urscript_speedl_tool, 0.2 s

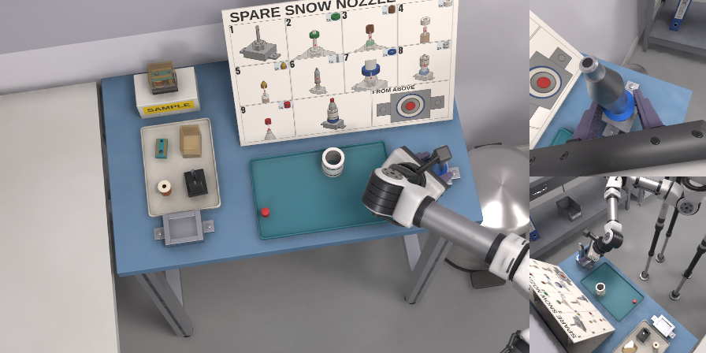R 255 1553 596, 50 73 47, 69 0 -73, 46. Camera 2465, -4 94 35, 100 4 0

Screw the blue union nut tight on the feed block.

speedl(in_tool([0.000, -0.001, 0.000, -0.03, -0.01, 0.03]), a=5)
rq_move(114)
